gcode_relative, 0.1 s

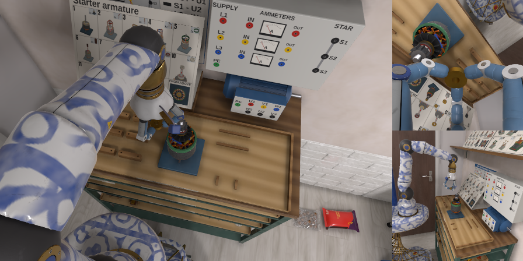R 416 -11 238, 0 1 -100, -32 95 1, 26, tips 0 -23 132, 16 10 132, -18 9 132. Base. Camera 120 -158 797, 48 7 -87, 22 -97 4

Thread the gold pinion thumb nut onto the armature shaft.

G91 G1 X10.7 Y-15.8 Z4.9 A0.2 B0.1 C6.6 S10.8
